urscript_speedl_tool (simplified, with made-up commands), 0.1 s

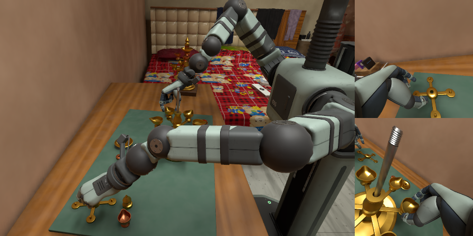R -21 391 743, -3 97 -25, -99 0 12, 21, tips 12 15 104, 13 61 105, 5 37 53, -9 36 47. L -207 467 399, -30 86 41, 81 0 58, 28, tips 13 -11 105, 12 -68 106, 6 -37 62, -8 -33 55. Base. Camera 547, 1 50 87, 100 -2 0

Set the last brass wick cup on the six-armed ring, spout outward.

right: speedl(in_tool([-0.002, -0.001, 0.010, 0.00, 0.00, 0.00]), a=5)
right: rq_move(234)
right: set_thumb([0.004, 0.013, 0.001])
right: set_index([0.000, 0.000, 0.000])
right: set_middle([0.000, 0.000, 0.000])
right: set_ring([0.000, 0.000, 0.000])
left: speedl(in_tool([-0.001, 0.000, 0.029, 0.00, 0.00, 0.00]), a=5)
left: rq_move(164)
left: set_thumb([0.000, 0.000, 0.000])
left: set_index([0.000, 0.000, 0.000])
left: set_middle([0.000, 0.000, 0.000])
left: set_ring([0.000, 0.000, 0.000])
set_base([0.000, 0.000, 0.00])
